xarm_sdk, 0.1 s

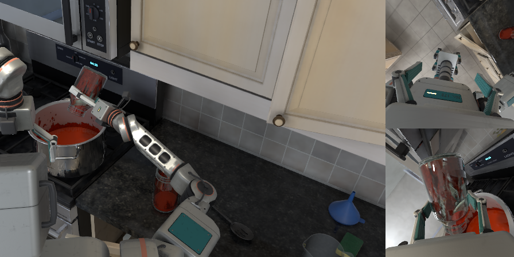R 835 -129 1246, 81 58 0, 45 -63 -63, 95. L 343 11 1368, 0 0 -100, 0 -100 0, 144. Camera -500 -203 2115, 77 -20 -60, -18 -98 10
right.set_servo_cartesian([835.3, -128.6, 1245.6, -89.9, -50.8, -54.6])
right.set_gripper_position(562)
left.set_servo_cartesian([343.0, 10.6, 1367.9, 180.0, 0.0, 0.0])
left.set_gripper_position(850)

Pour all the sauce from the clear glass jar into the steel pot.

right.set_servo_cartesian([838.9, -131.5, 1248.6, -90.2, -45.6, -54.3])
right.set_gripper_position(443)
left.set_servo_cartesian([342.5, 10.7, 1368.0, 180.0, 0.0, 0.0])
